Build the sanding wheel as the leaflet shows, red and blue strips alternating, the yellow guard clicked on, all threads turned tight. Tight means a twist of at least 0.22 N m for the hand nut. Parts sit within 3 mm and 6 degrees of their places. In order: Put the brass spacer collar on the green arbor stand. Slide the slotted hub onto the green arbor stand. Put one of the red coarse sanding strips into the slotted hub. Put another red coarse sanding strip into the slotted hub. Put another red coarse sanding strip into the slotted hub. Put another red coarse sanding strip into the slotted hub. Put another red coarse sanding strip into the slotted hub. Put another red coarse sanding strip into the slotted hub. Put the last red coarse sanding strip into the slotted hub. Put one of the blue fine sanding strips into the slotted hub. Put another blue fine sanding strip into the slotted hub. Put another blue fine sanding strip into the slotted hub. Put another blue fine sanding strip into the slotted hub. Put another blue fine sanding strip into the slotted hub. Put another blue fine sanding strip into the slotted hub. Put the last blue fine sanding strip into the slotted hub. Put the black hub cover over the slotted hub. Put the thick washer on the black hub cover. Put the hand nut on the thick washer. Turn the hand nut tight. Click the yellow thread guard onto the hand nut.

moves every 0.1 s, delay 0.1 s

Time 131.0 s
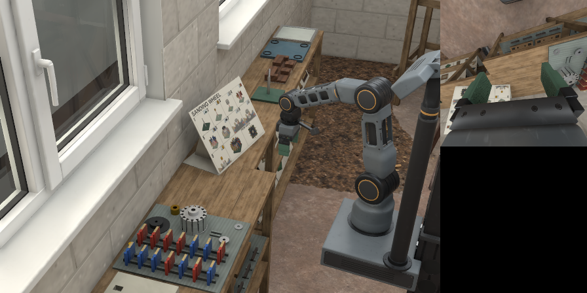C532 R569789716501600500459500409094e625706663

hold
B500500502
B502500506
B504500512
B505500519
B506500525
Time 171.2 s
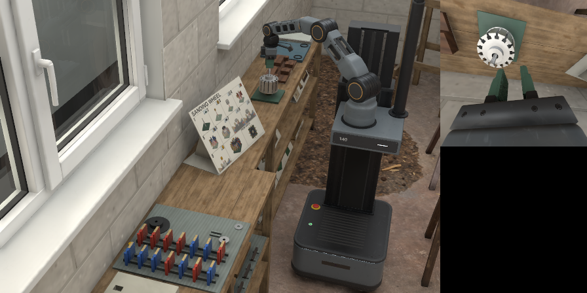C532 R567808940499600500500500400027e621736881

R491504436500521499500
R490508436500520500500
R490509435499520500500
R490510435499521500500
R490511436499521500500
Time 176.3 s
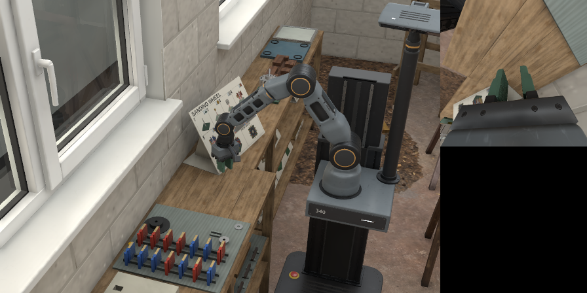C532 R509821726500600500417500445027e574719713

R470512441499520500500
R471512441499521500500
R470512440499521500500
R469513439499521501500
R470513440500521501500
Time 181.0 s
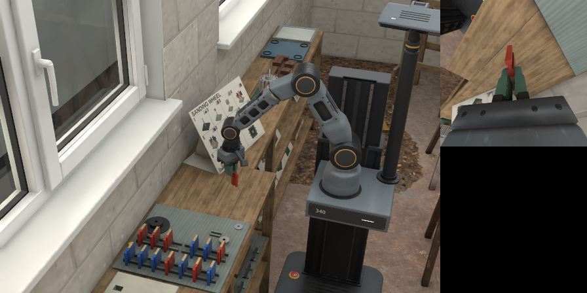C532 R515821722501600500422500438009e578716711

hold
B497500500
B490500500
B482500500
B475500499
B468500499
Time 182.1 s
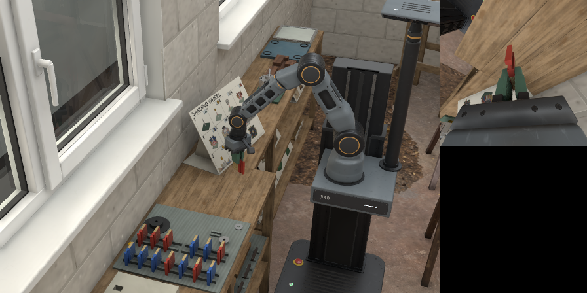C532 R523821746501600500421501438009e587716735

B436500499
B432500500
B429500499
B428500499
B428500499
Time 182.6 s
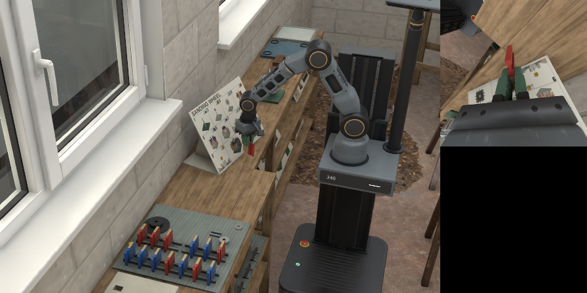C532 R535821780501600500421500438009e598716769

R500500500 B427500500
B428500500
B430500499
B431500499
B435500500
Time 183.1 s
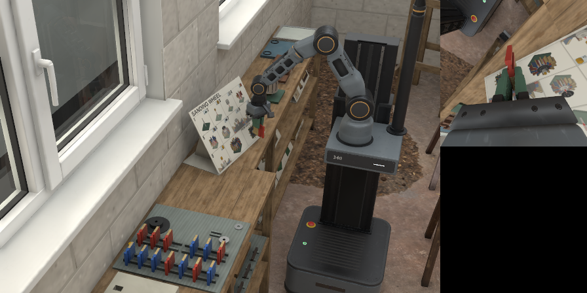C532 R548821817501600500421500438009e611716806

B438500500
B443500500
B448500499
B453500499
B460500499
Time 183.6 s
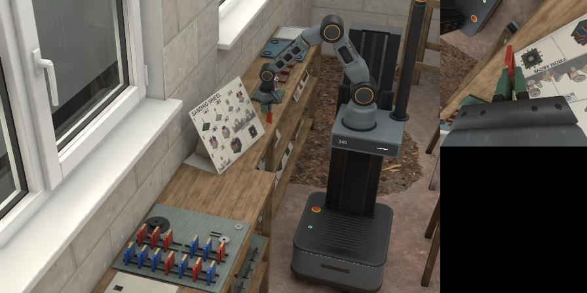C532 R559821848500600500421500438009e621716836

B466500500
B473500500
B480500500
B487500500
hold
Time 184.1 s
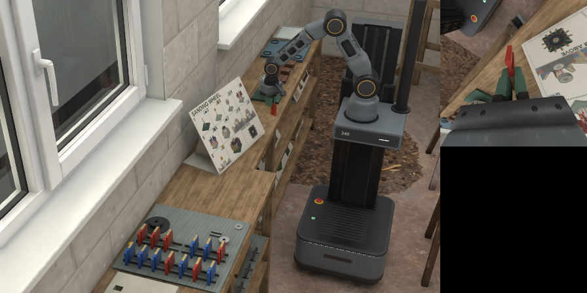C532 R564821864500600500421500439009e627716852

hold
hold
R498499511500496500500
R496497524500492500500
R493496538500488500500
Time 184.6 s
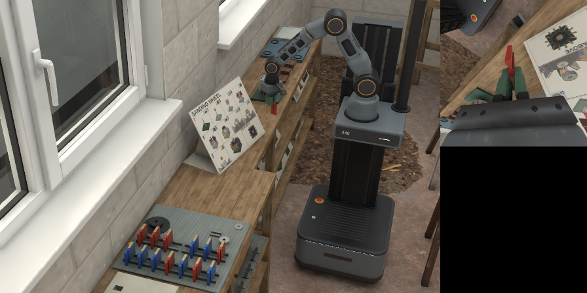C532 R564821866501600500423500437009e627716854

R491495549500484500500
R490494558500481500500
R490493561501480500500
R490493563501479499500
R490494563501478499500
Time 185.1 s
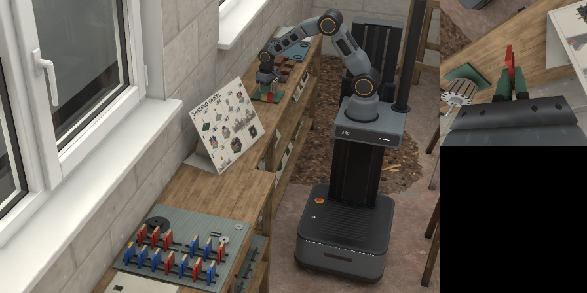C532 R559818893501600499445500417009e624721865

R489495564501478500500
R489495563501479500500
R489496564501479500500
R490498563500479500500
R491501558500480500500
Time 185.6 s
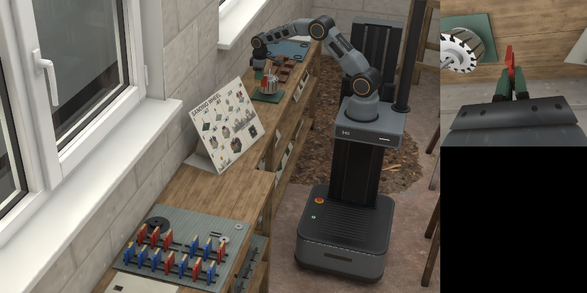C532 R554815927502600500482500402009e617734882

R492503552501482501500
R495504538501487501500
R498504525501492501500
R499503512501496501500
R499501504
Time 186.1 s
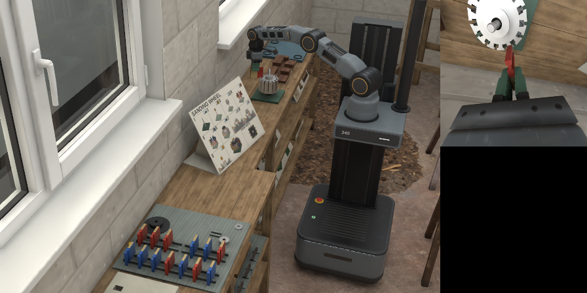C532 R551817951501600500510500400009e613755895

hold
hold
hold
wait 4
R499502502500500499500
R499505503
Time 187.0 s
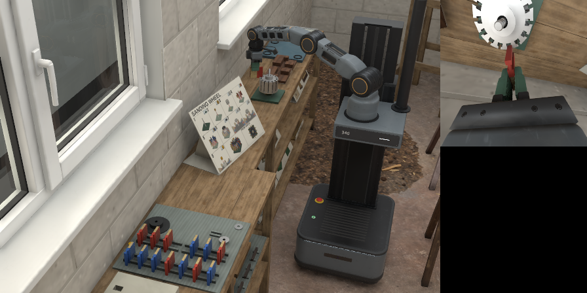C532 R550817952501600500511500401009e613756896

R499510501
R500513500
R500522500
R500530500
R500531500
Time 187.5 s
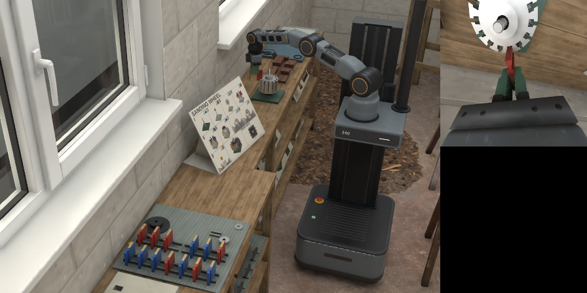C532 R550823953502600500511500401009e611760897

R500524500500500500510
R500515500500500500505
R500507500
hold
hold
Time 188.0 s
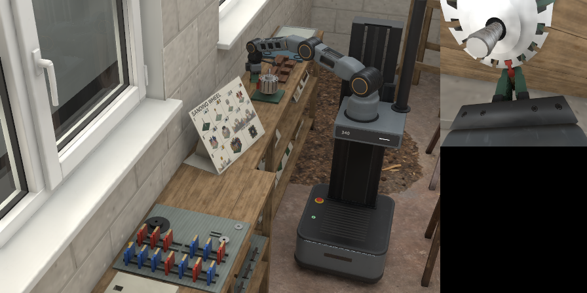C532 R550834953502600500511500401012e611765898

hold
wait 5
R501500500
hold
hold
hold
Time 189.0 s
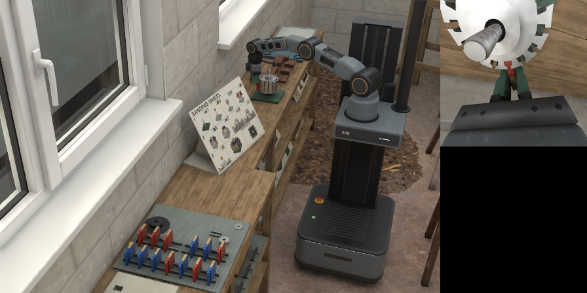C532 R550835953502600500511500401014e611764898

R500489499500500500512
R500478497500501500500
R502474487500505501500
R505477474500510500500
R508480457500515500500
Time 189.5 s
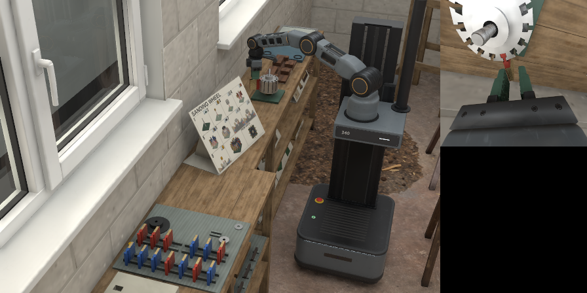C532 R551826949501600500506500400026e612757896

R511484444500520500500
R513488438500522500500
R513492436499523500500
R513494435499524500500
R513495435499524500500
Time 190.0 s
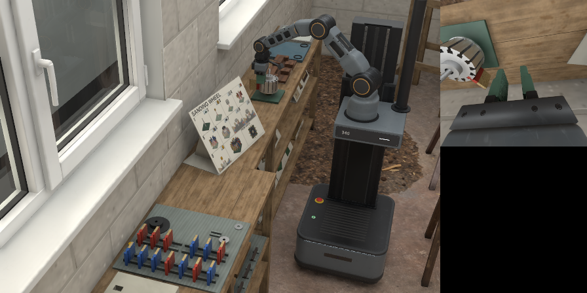C532 R557820918501600500468501405026e619731879

R512496440499522500500
R511497446499519500500
R508498459499515500500
R505499472499510500500
R502500486
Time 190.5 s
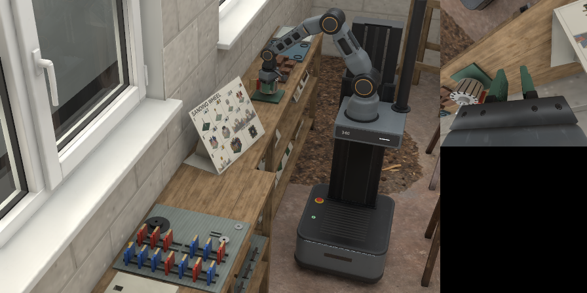C532 R563818891500600500437500422026e626719864

R501500496500501499500
R500500500
hold
hold
hold
B501500500
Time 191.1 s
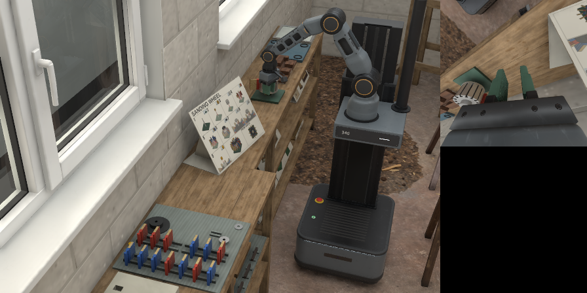C532 R564818889501600500436501423026e627718863

B505500500
B512500500
B520500500
B526500500
B533500501
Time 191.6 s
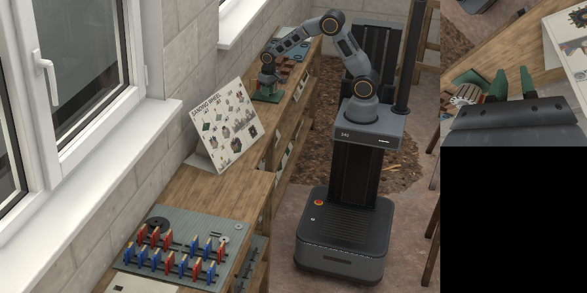C532 R562818883501600500436501423026e625718858

B539500501
B545500501
B549500500
B554500500
B559500501
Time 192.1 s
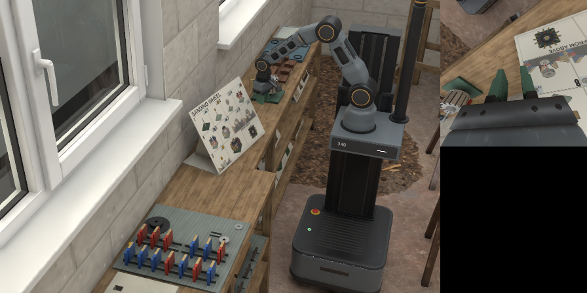C532 R554818861501600500436501423026e618718838

B563500501
B567500501
B570500501
B572500501
B572500501
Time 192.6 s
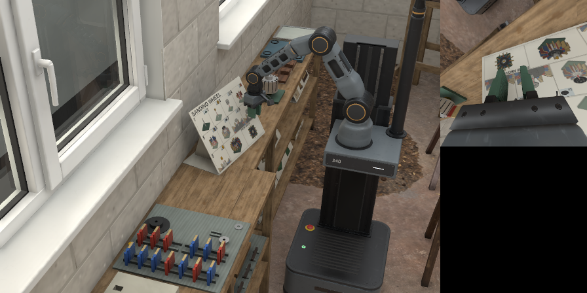C532 R542818827501600500436501423026e607718805

B574500501
B573500501
B573500501
B572500501
B570500501
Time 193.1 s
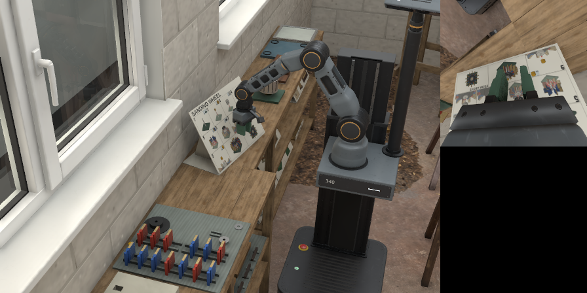C532 R529818789501600500436501423026e594718768

B568500500
B565500500
B563500500
B559500501
B553500501
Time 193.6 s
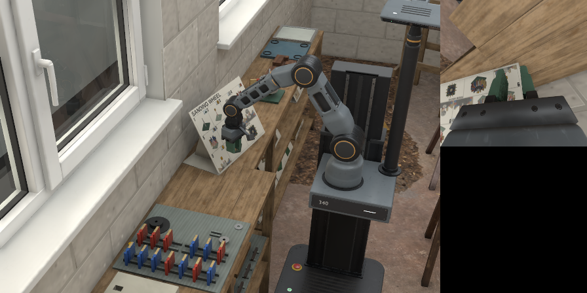C532 R518818755501600500436501423026e582718734

B548500501
B542500500
B537500500
B531500500
B525500501
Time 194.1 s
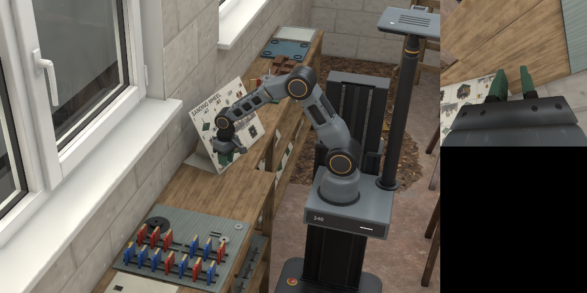C532 R510818733501600500437501423026e574718710

B518500501
B511500500
hold
hold
hold
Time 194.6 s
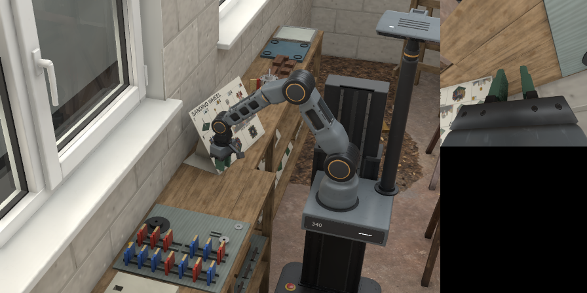C532 R508818726501600500437501423026e571718701

R494502491500504500500
R487505481500509500500
R479508469500515500500
R472511460500519500500
R468513453500523500500
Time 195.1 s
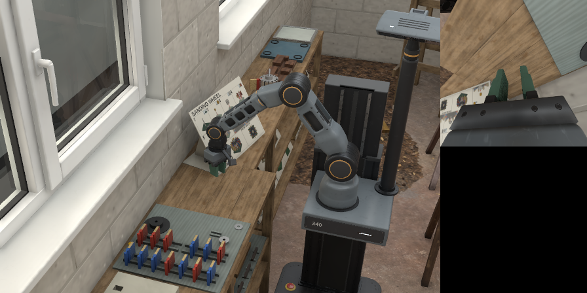C532 R501820717501600500425501434026e568720699

R465514449500525501500
R464513448500525501500
R464513448499525501500
R464514448499526501500
R464515447499526501500
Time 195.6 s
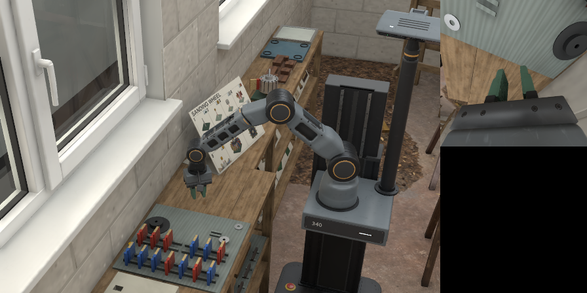C532 R483828690501600500403501474026e554730689

R464515447500525501500
R465514448500525501500
R468514452499523501500
R472513458499520501500
R479511469500515500500
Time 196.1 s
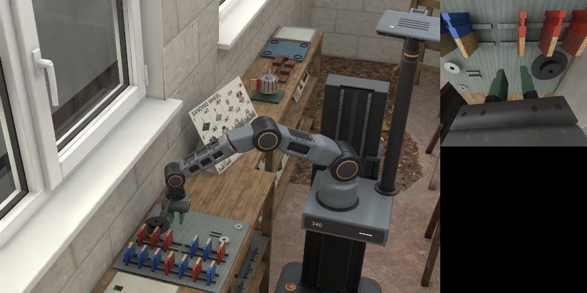C532 R465835663501600500402501519026e542749676

R486508479500511500500
R493504490
hold
hold
hold
hold
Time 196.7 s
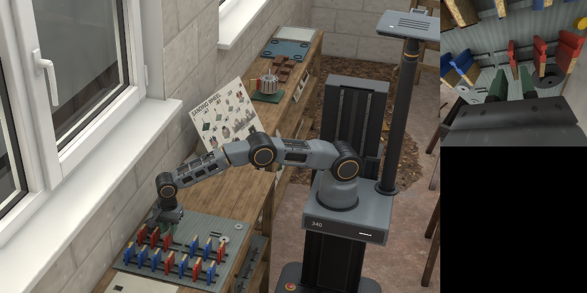C532 R460838656501600501405501532026e538762671

hold
R499500499
hold
R499500499
hold
hold
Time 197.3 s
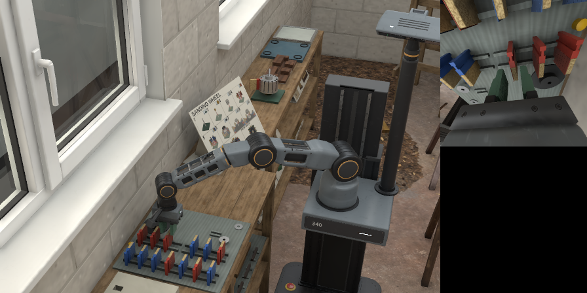C532 R459838655501600500405501532026e538762671

R500507500500501500500
R500513500500501500474
R500516500
R500513500
R500507500
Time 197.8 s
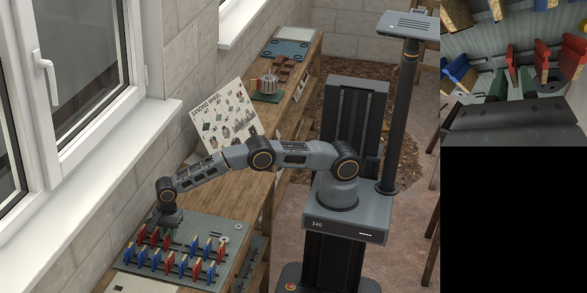C532 R459843655501600501405501532022e537765671

R500502500
hold
hold
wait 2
R501492501
R503483504500498500500
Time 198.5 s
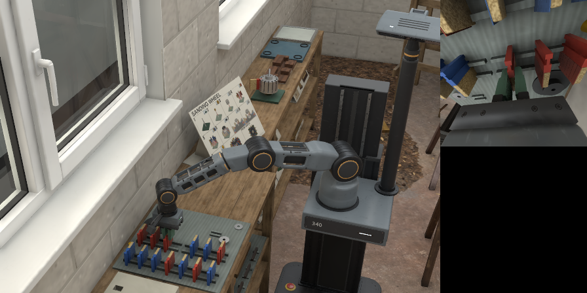C532 R459844655501600500405501532009e537766671

R510478512500493500500
R519478522500486500500
R527478533500480500500
R534479541500475500500
R538481546500472499500
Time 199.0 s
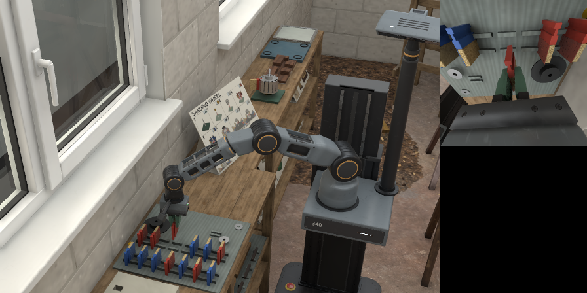C532 R467834664500600500401500514009e543748675

R539482548501471499500
R539483548501471499500
R540484548501471499500
R540484548501471499500
R540485548501470499500
